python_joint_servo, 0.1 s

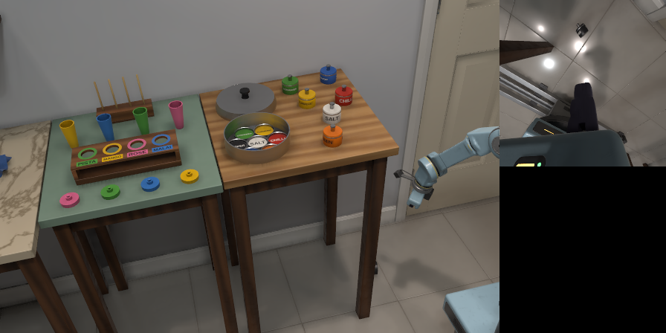R joints -11 28 11 115 -3 30 140, 511 183 449, 15 18 -97, 76 -66 0, 0. Torso joints 15. Base. Camera -742 950 1798, 77 -11 -63, -21 -97 -8
arm.servo_j([-0.195, 0.481, 0.184, 2.013, -0.056, 0.521, 2.437])
arm.gripper.move(0.000)
torso.move(0.015)
base.move(0.000, 0.000, 0.000)

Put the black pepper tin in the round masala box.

arm.servo_j([-0.210, 0.555, 0.214, 1.934, -0.165, 0.584, 2.455])
torso.move(0.014)
